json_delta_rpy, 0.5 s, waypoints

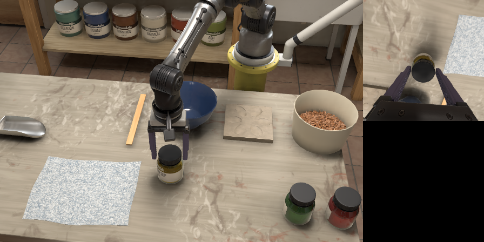R 524 -212 78, -1 0 -100, 9 -100 0, 66. Camera 1243 -90 881, -72 -9 -69, -12 99 0

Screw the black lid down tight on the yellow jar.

{"arm": {"position": {"x": 1.8, "y": 0.0, "z": 26.4}, "rotation": {"roll": 0.5, "pitch": -0.4, "yaw": 31.0}, "grip": 0.49}}
